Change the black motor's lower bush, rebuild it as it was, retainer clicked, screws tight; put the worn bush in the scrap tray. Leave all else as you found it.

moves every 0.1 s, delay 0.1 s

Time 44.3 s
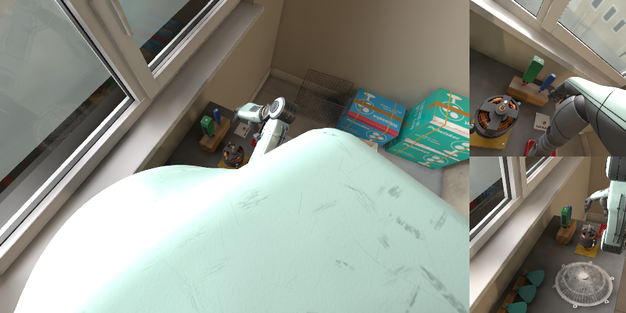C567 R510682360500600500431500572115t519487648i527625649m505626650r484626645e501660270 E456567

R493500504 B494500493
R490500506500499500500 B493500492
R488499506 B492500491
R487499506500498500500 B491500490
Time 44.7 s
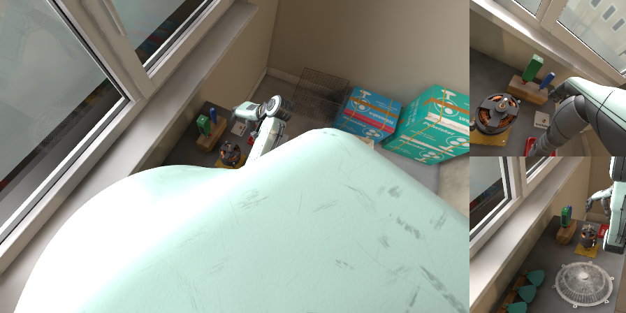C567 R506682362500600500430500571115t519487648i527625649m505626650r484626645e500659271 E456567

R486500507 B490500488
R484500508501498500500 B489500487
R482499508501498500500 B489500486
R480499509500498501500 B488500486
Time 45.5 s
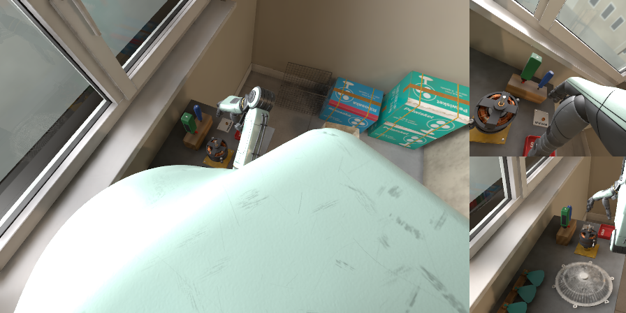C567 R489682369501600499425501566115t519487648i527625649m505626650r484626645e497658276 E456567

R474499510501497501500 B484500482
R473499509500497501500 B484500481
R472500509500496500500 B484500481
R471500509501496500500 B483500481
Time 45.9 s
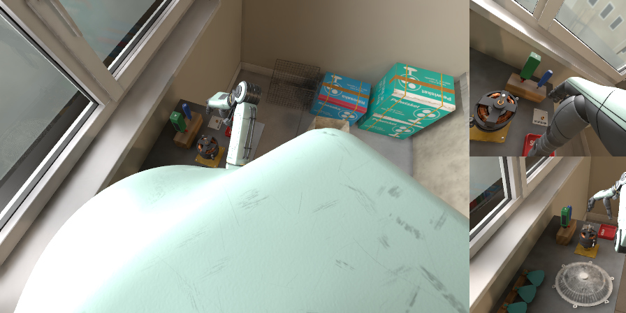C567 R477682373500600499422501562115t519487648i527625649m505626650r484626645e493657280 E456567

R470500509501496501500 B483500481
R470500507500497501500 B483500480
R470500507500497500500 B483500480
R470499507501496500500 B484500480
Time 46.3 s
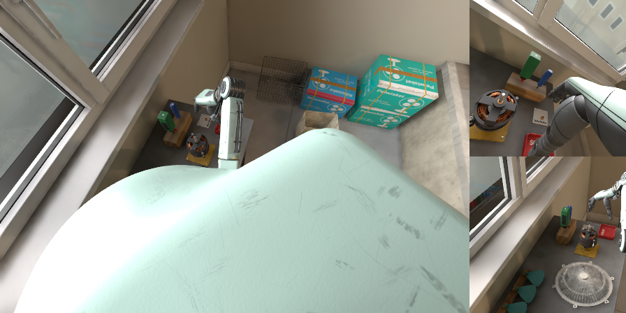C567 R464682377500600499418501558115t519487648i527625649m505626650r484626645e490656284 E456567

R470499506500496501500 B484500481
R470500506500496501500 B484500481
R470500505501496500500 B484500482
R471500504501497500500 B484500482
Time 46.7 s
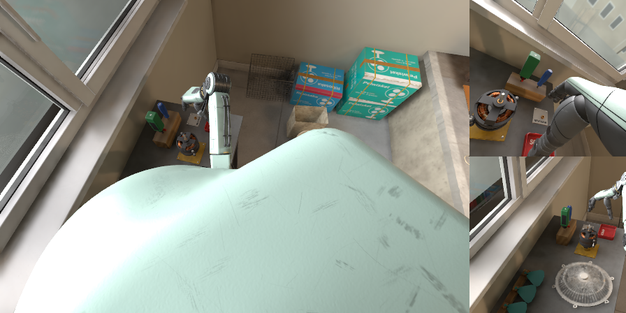C567 R451682380500600500415500552115t519487648i527625649m505626650r484626645e485654288 E456567

R471500503500497501500 B485500483
R472499503500496501500 B486500483
R473500503500496500500 B486500484
R474500502500497500500 B487500485
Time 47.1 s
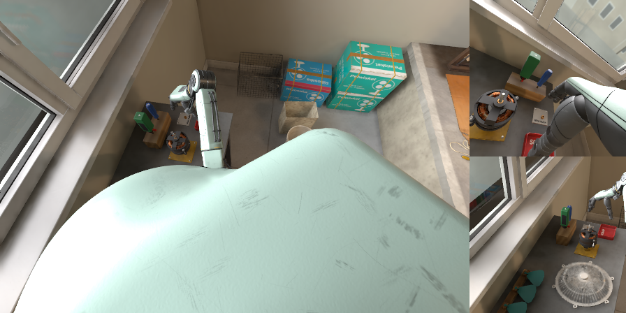C567 R438682382500600500412500547115t519487648i527625649m505626650r484626645e480652291 E456567

R475499501501497501500 B488500486
R477499501501497501500 B489500487
R478501500500497500500 B489500488
R480500500500498500500 B490500489
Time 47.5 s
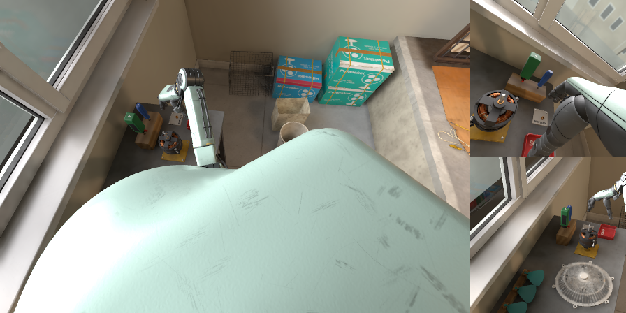C567 R427682382500600500410500543115t519487648i527625649m505626650r484626645e476650294 E456567

R482500500500498500500 B491500491
R484499499500498501500 B493500492
R485500499500498501500 B494500493
R487500499500498500500 B495500494
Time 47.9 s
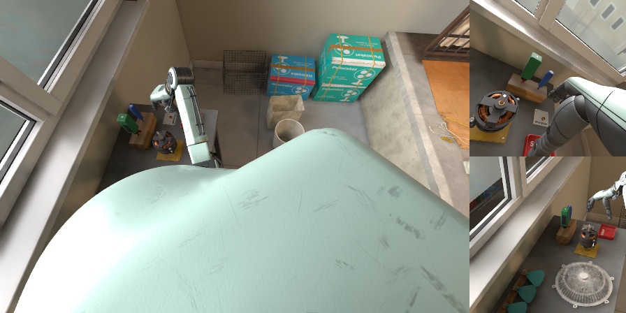C567 R420682382500600500409500541115t519487648i527625649m505626650r484626645e473649295 E456567

R489500499 B496500496
R492500498501499500500 B497500497
R494500498
R495500498500499500500
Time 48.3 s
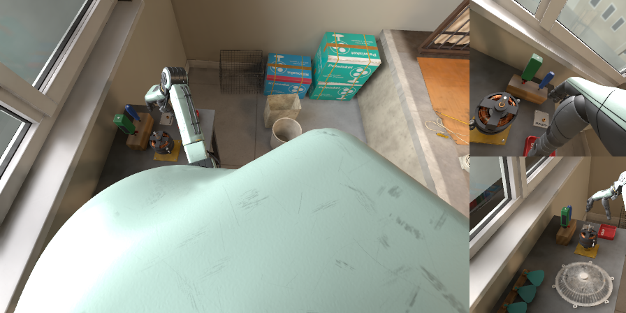C567 R415682381500600500408500539115t519487648i527625649m505626650r484626645e471649296 E456567

R496500499
R497500499
hold
hold
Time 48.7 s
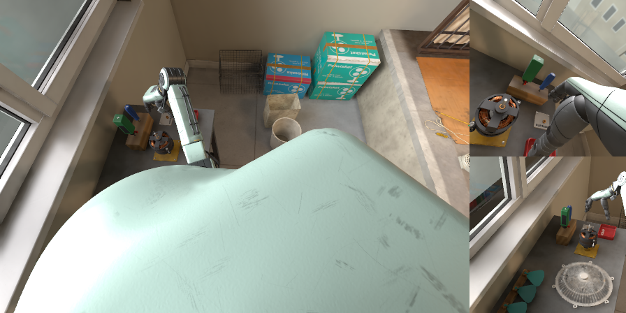C567 R414682381500600500407500538115t519487648i527625649m505626650r484626645e471648295 E456567

hold
hold
hold
E510497
E536489
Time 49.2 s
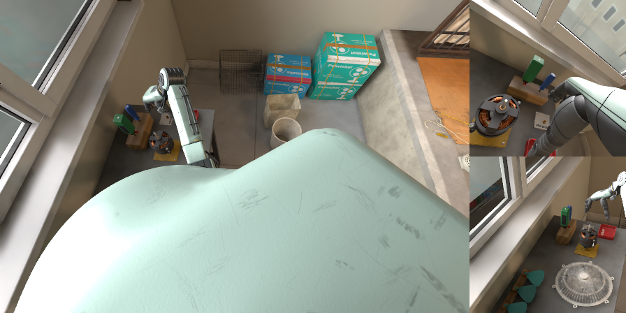C567 R414682381500600500408500538115t519487648i527625649m505626650r484626645e471649296 E456567

E569479
E597471
E610467
E603469
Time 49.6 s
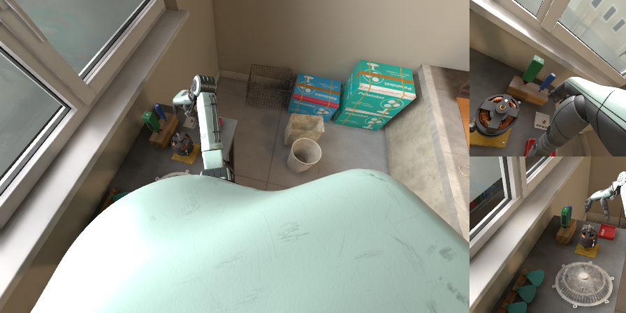C562 R461684397500600500423500564115t519487648i527625649m505626650r484626645e489650299 E473562

E577476
hold
hold
hold
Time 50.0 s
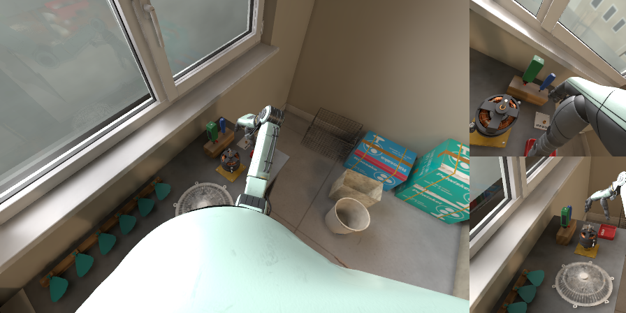C556 R514685399500600500447500585115t519487648i527625649m505626650r484626645e510652297 E492556

hold
hold
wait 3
Ri501500500r500492501
Ri502500500m501500500r500462497
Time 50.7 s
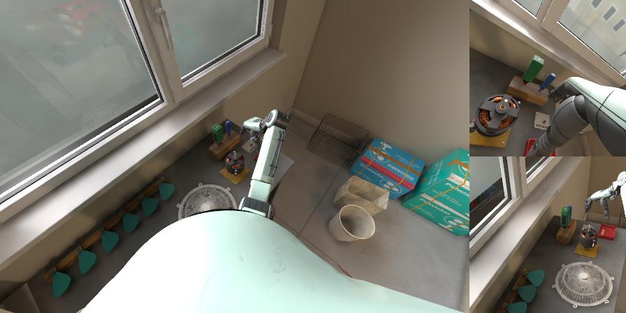C556 R516685398500600500448500585115t519487648i527625649m505626650r484624646e511652296 E492556

Ri503500500m502500500r502428468
Rm503500500r502436444
Rr504466441
hold
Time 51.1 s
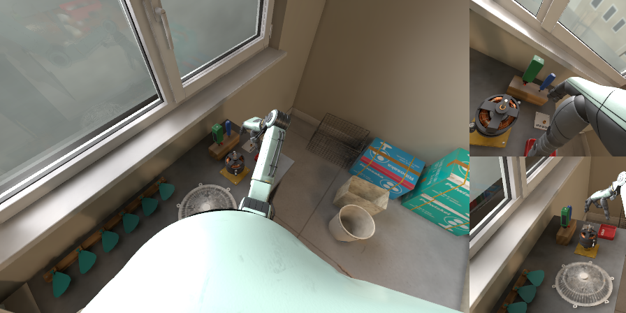C556 R516685398500600500448500585115t519487647i530625649m508626650r486549593e511652296 E492556

Rr500500489
Rr500500497
R496498501500502500500t500503501i500494501m500497500
R489495504500508500500t500506501i500491501m500493500
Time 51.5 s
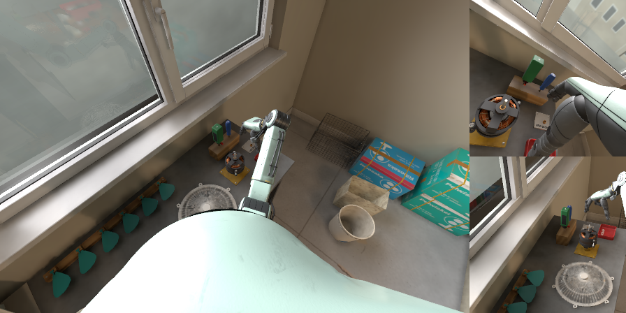C556 R515685399500600500449500586115t519487648i530623650m508625650r487549581e511652296 E492556

R483493506500513500500t500509501i500489500m500490500r500500499
R478491507500516500500t500510500i500490500m500490500
R476490508500517500500t500510500i500490500m500490500
R476490508500517500500t500511500i500490500m500490500
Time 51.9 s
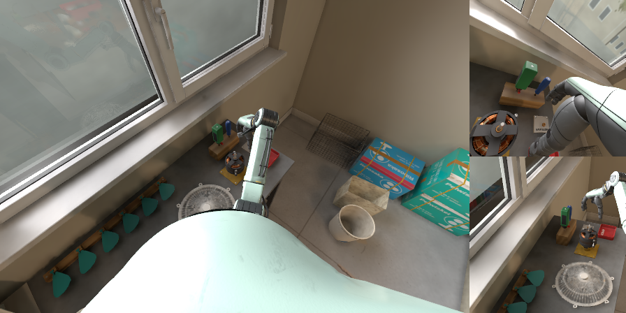C556 R506681402500600499470500595092t520500649i530609650m508613650r487549580e505653295 E492556

R476490508501518500500t500511500i500489500m500489500
R476489508501518500500t500511500i500489500m500489500
R476489508500517500500t500511500i500495500m500489500
R476489508500517499500t500509500i500496500m500495500
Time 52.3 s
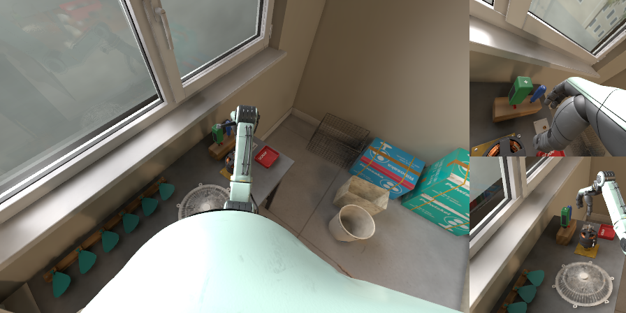C556 R496677405499600500497500600065t520513649i530596650m508599650r487549580e498653296 E492556

R476490509500517499500t500503500i500497500m500495500
R477490508500517500500t500502500
R479491507500515500500t500503500i500497500m500496500r500500499
R484493506500512500500t500499500i501500500m500499500r500499500
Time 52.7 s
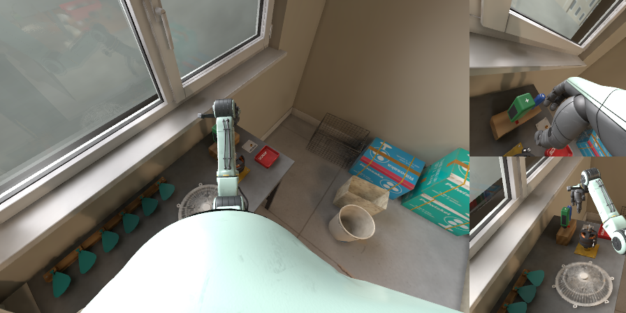C556 R486672409500600500523500597056t520518649i530593650m508594650r487549580e490651300 E492556

R490495503500508500500t500501500r500500501
R495498501i500501500r500500501
Rt500501500
R500500500
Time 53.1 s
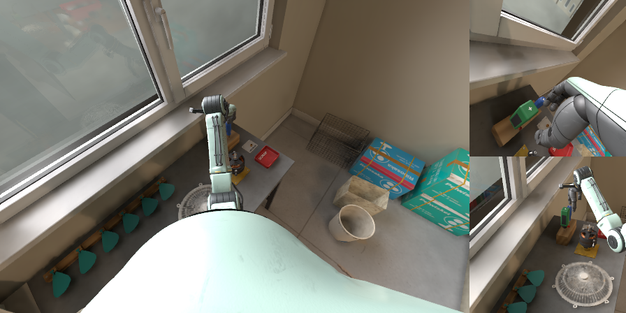C556 R483671410500600500530500596056t520519649i531594650m508593650r487548580e488650302 E492556

hold
hold
R503509496498504502500
R506518491495508505500
R507524488494511507500
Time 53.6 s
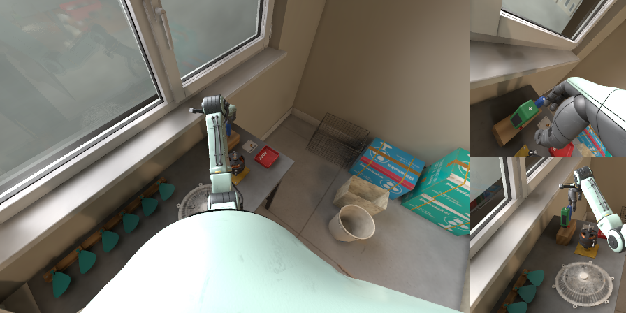C556 R484674408497600498533503594056t520519649i530594650m508593650r487548580e489650301 E492556

R508526487493512507500
R508528486493513507500
R507528486493513508500
R505528487492513508500
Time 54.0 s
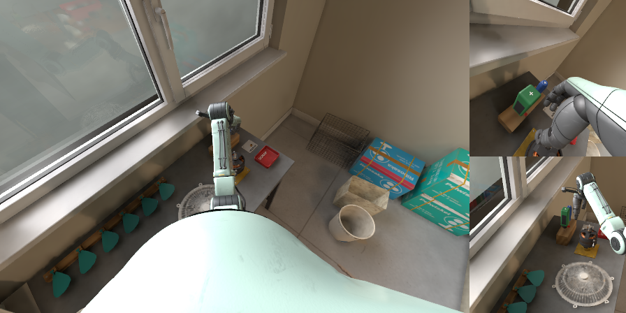C556 R486686402485598489549517585056t520519649i530594650m508593650r487548580e491652298 E492556

R502527490492513508500
R494527496493513507500
R487525501494512507500
R484519504495509506500
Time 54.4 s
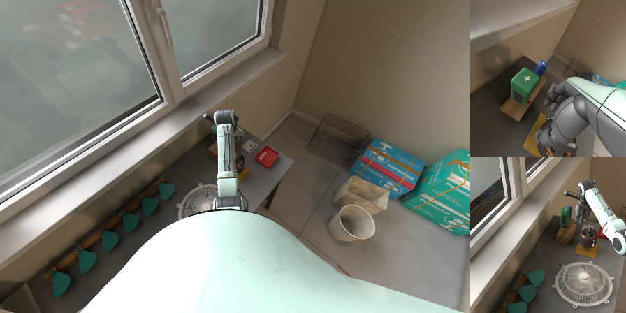C556 R485698399470594483562533571056t520519649i530594650m508593650r487548580e491651300 E492556

R485514504496506504500
R491506503498504502500
hold
hold
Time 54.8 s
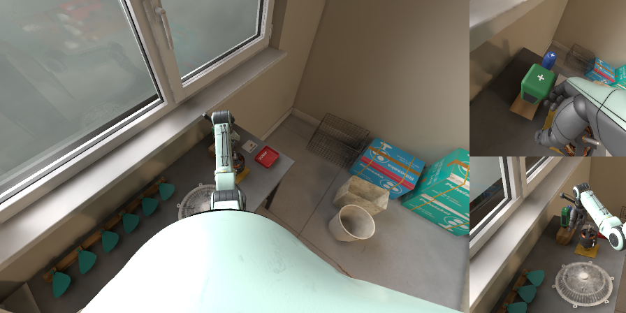C556 R480703400464591481566540564056t520519649i530594650m508593650r487548580e490649303 E492556

hold
hold
hold
R497500503
R494500505
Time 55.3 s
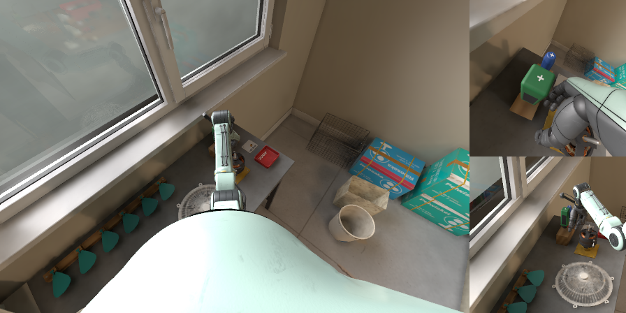C556 R480702400464591481566540564056t520519649i530594650m508593650r487548580e490649303 E492556

R493500507
R493501506
R495500504
Ri501500500
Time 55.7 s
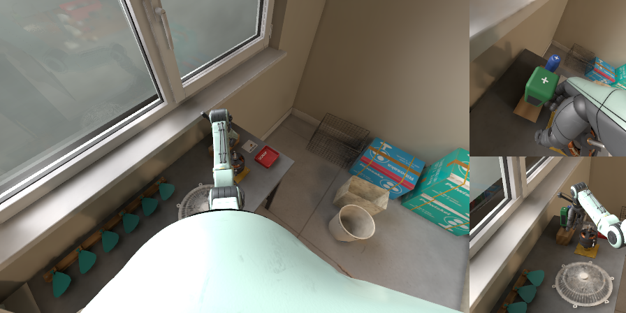C556 R477703403464591481566540564055t520519649i530594650m508593650r487548580e489647306 E492556

hold
hold
hold
R503484497503498496500
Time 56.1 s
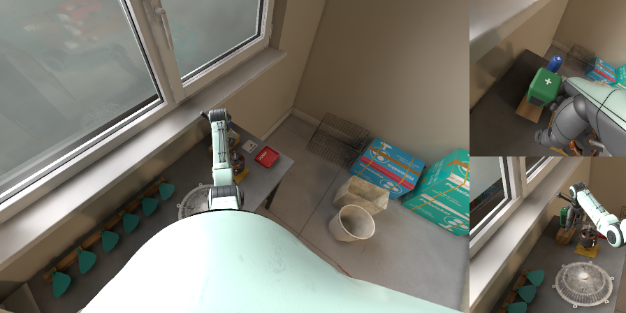C556 R477703403464591481566540564055t520519649i531593650m508593650r487548580e489647306 E492556

R506470495505497491500
R509474501507497487500
R510488510508496485500
R501500520509495485500
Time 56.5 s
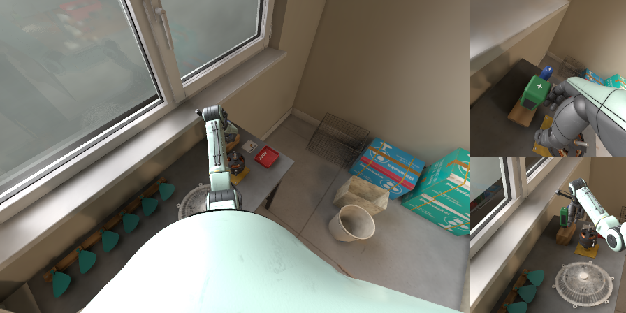C556 R481693405481598489568521571055t520519649i531593650m508594650r487548580e486649303 E492556

R491506526509496486500
R482506524507497488500
R480504518505498491500
R487502509
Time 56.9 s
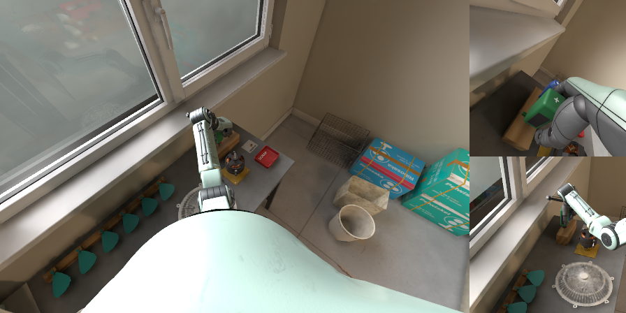C556 R476696414499600499566502575055t520519649i531594650m508594650r487548580e480645306 E492556

R496500503502499499500
hold
hold
hold
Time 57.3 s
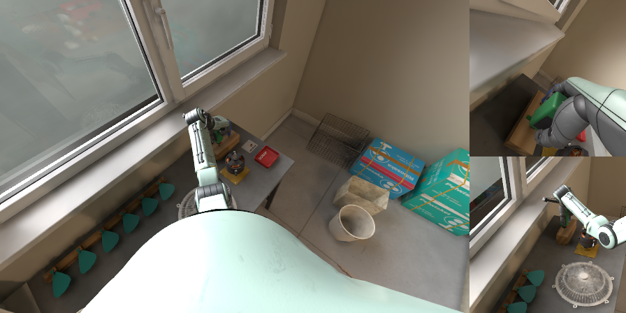C556 R474696415500600500565500576055t520519649i531594650m508594650r487548580e479645306 E492556

hold
Rt500503500i500496500m500496500
Rt500507500i500493500m500493500
Rt500510500i500490500m500490500
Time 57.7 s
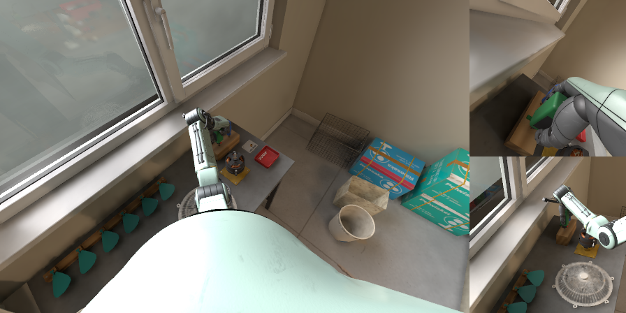C556 R475696415500600500565500576049t520522649i531590650m508590650r487548580e479645306 E492556

Rt500511500i500489500m500489500
Rt500510500i500494500m500495500
Rt500506499i499497499m500497499r500500499
Rt502521494i499491497m500491496r500500497
Rt503534488i498483495m499484493r500500496
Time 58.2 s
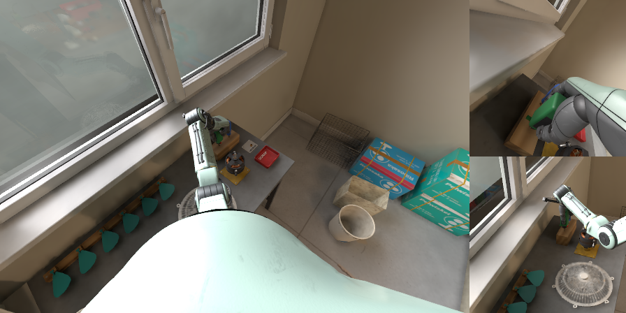C556 R475695415500600500565500576038t520527649i531584650m508584650r487548580e479645306 E492556

Rt504537487i498481495m499482493r500500496
Rt504539486i498479494m499480493r500500496
Rr500500497
Rr500500497
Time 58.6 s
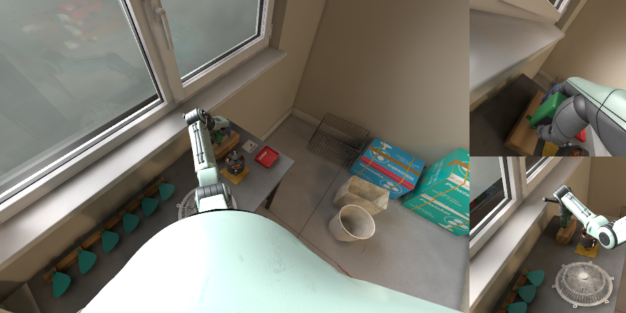C556 R475696415500600500565500576035t520529648i531583650m508584650r487548574e479645306 E492556

R499500500r500501497
R499495500
R500485500r500501497
R500475500
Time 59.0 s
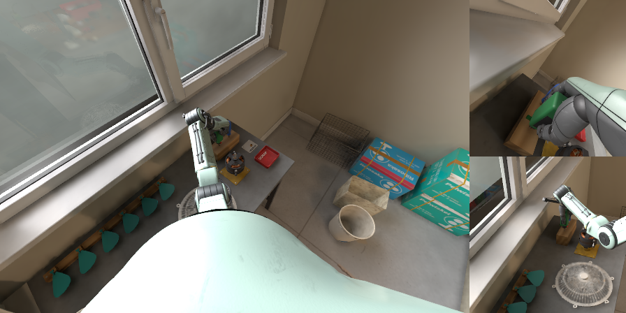C556 R474695415500600500565500576035t520529649i532583650m509584650r487549571e479645306 E492556

R500469500r500501497
R500467500
R500466500
R506467495r500501499
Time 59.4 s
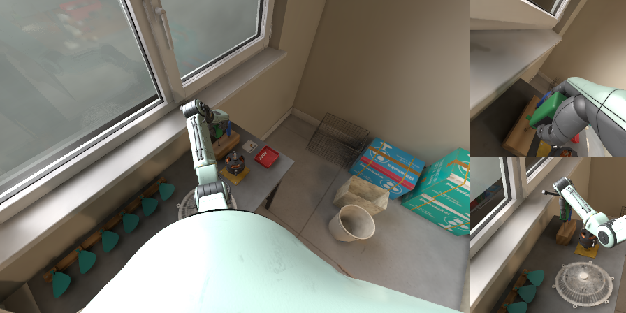C556 R474681415500600501565500576035t520529649i532583650m509584650r487550568e479644308 E492556

R515468487
R524471479
R530475475
R531481473
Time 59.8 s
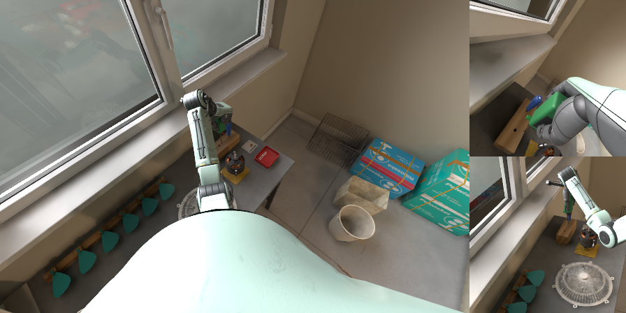C556 R482668409500600501565499576035t520529649i532583650m509583650r487551567e483647304 E492556

R531486473
R526495477
R518505485
R510509492
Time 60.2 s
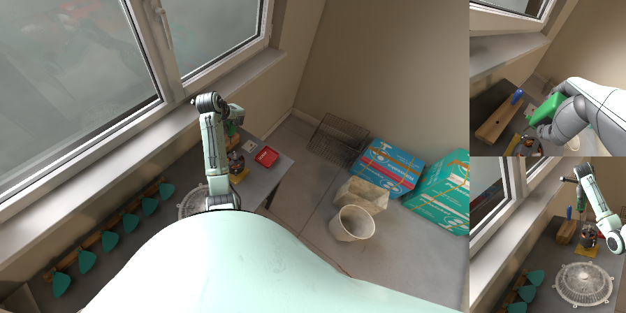C556 R494664398500600501565500576035t520529649i532583650m509583650r487551567e488652298 E492556

hold
hold
hold
hold
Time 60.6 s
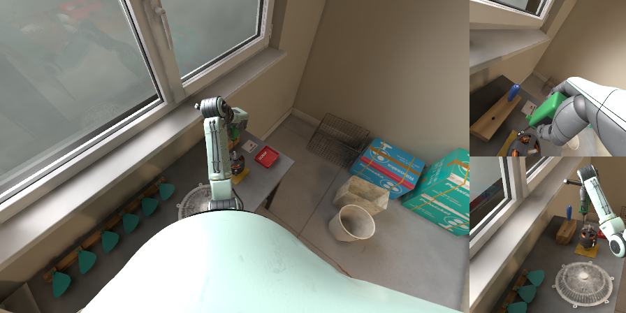C556 R496666397500600500565500576035t520529649i532583650m509583650r487551567e488652297 E492556

hold
R501500499
R501501499
R501503499
R500505499
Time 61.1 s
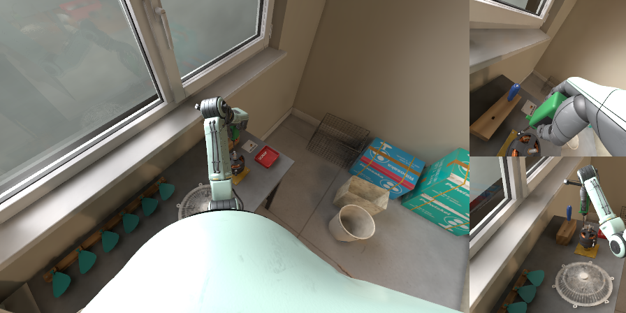C556 R496667397500600500565500576035t520529649i532583650m509583650r487551567e488653297 E492556

R500506499
R500505500
R500502500
Rt505538486i497479494
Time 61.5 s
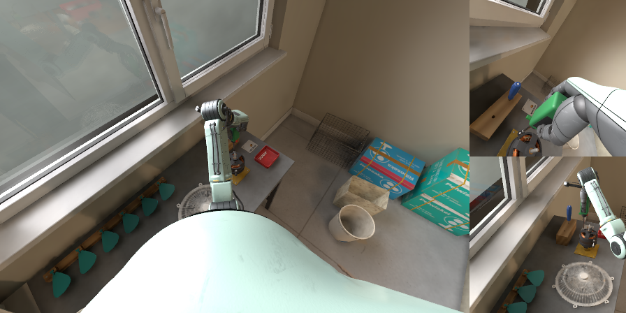C556 R496669397500600500565500576035t520529649i532583650m509583650r487551567e489653296 E492556

hold
hold
hold
R500501500
R500503500
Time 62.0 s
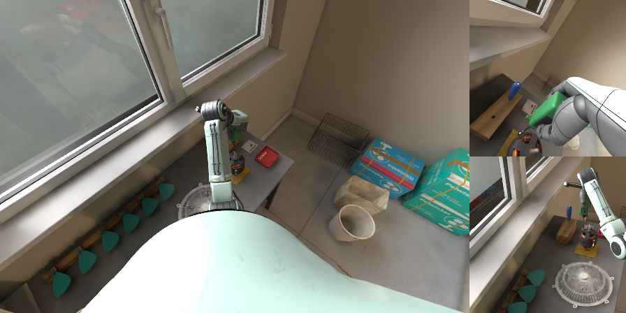C556 R496669397500600501565500576035t520529648i532583650m509583650r487551567e489653296 E492556

R500505500
hold
R500505499
hold
hold
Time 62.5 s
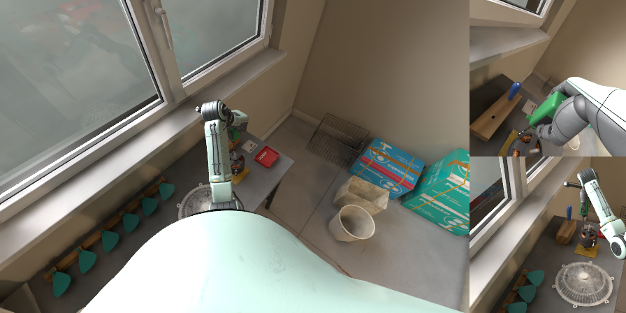C556 R496670397500600501565499576035t521529648i531583650m509583650r487551567e489653296 E492556

R500506500
hold
hold
hold
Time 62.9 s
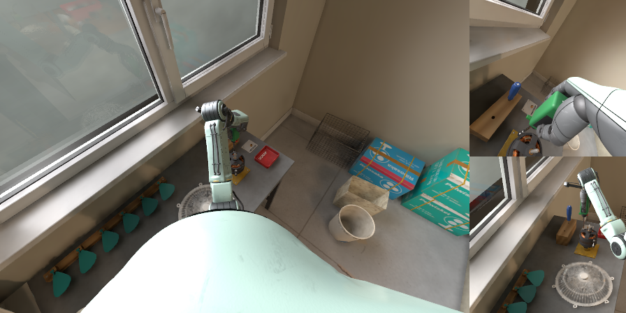C556 R496669397500600501565499576035t521529648i531583650m509583650r487551567e489653296 E492556

R500507500
hold
hold
hold
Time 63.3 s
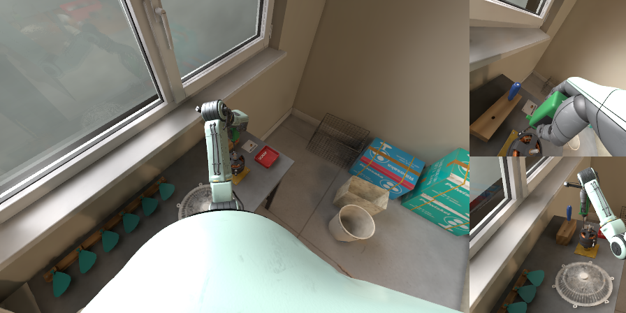C556 R496669398500600501565499576035t521529648i531583650m509583650r487551567e489653296 E492556

hold
hold
R500507499
hold
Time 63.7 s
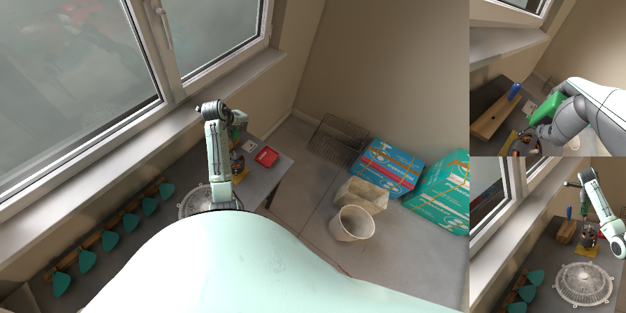C556 R496669398500600501565499576035t521529648i531583650m509583650r487551567e489653296 E492556

hold
hold
hold
hold
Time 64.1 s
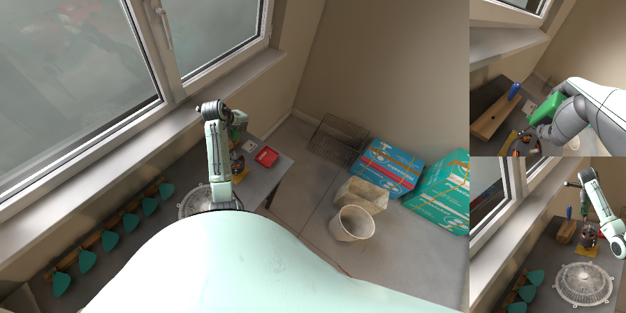C556 R496669397500600501565499576035t521529648i531583650m509583650r487551567e489653296 E492556

R499508500
hold
R500507500
hold
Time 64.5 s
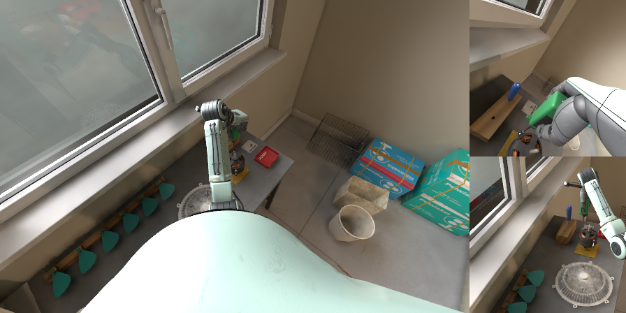C556 R496669398500600501565499576035t521529648i531583650m509583650r487551567e489653296 E492556

hold
R500508499
hold
hold
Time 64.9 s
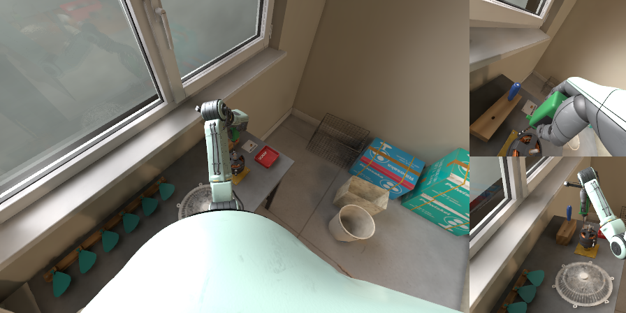C556 R496669397500600501565499576035t521529648i531583650m509583650r487551567e489653296 E492556

hold
hold
R500495500
R501481499
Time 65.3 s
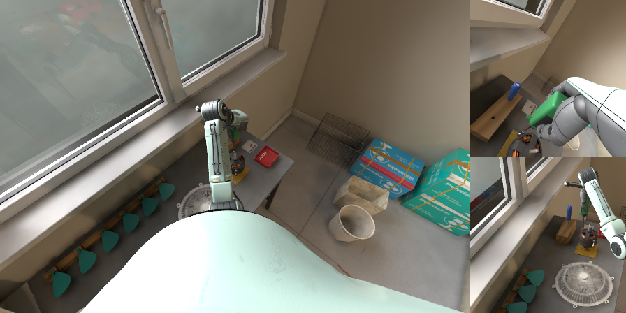C556 R496669397500600501565499576035t521529648i531583650m509583650r487551567e489653297 E492556

R506465495
R513460486
R522471474
R525487464
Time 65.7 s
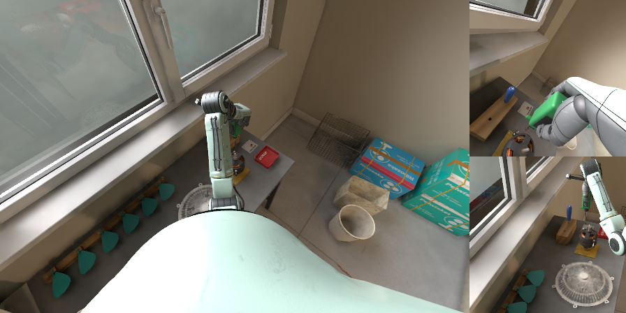C556 R500655393500600501565499576035t521528648i531583650m509583650r487551567e491652298 E492556

R512496458
R494501456
R483513462
R480525471
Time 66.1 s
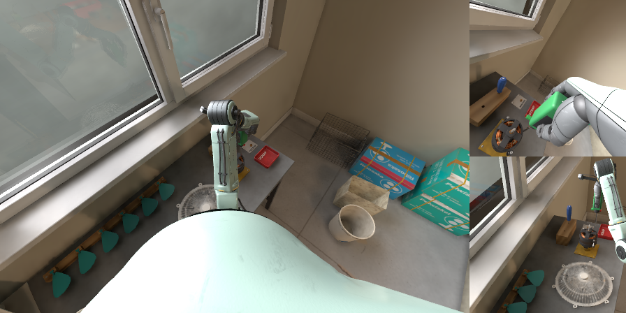C556 R502655375500600501565499576035t521528648i531583650m509583650r487551567e491659285 E492556

R487528484
R496524494
R500514499
hold
